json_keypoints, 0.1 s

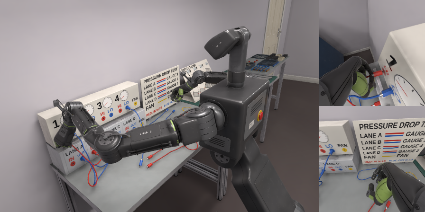R 486 -191 187, 12 57 -81, 94 -33 -10, 4, tips 18 33 106, 18 61 108, 6 43 74, -10 40 67, -21 39 60. L 641 446 174, 47 -37 -80, 1 -91 42, 0, tips 17 -39 106, 18 -56 109, 7 -45 63, -10 -43 56, -22 -42 51. Base. Camera -299 785 738, 62 -66 -42, -75 -66 -6
{"right": {"points": [472.3, -260.2, 283.9, 475.1, -187.3, 187.9, 497.8, -195.3, 185.5], "thumb": [17.6, 33.1, 106.1], "index": [18.3, 61.4, 108.0], "middle": [6.5, 43.3, 74.1], "ring": [-10.1, 40.3, 66.5], "little": [-21.5, 38.7, 60.0]}, "left": {"points": [584.4, 489.9, 270.3, 640.9, 437.0, 178.1, 640.7, 455.1, 169.7], "thumb": [17.3, -39.3, 105.9], "index": [18.5, -55.6, 108.8], "middle": [6.6, -44.6, 62.8], "ring": [-10.1, -43.0, 55.8], "little": [-21.9, -42.0, 51.1]}, "base": [0.0, 0.0, 0.000]}

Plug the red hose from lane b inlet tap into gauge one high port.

{"right": {"points": [472.5, -260.1, 283.8, 475.2, -187.1, 187.8, 497.9, -195.1, 185.4], "thumb": [17.7, 33.2, 106.6], "index": [18.3, 61.3, 108.1], "middle": [6.4, 43.0, 73.7], "ring": [-10.2, 40.7, 66.1], "little": [-21.2, 38.7, 60.0]}, "left": {"points": [588.1, 487.8, 272.7, 644.9, 434.3, 180.9, 644.8, 453.0, 172.2], "thumb": [19.9, -51.0, 99.0], "index": [21.7, -41.7, 100.0], "ring": [-10.2, -43.3, 55.6], "little": [-21.5, -42.1, 51.2]}, "base": [0.1, 0.0, 0.000]}
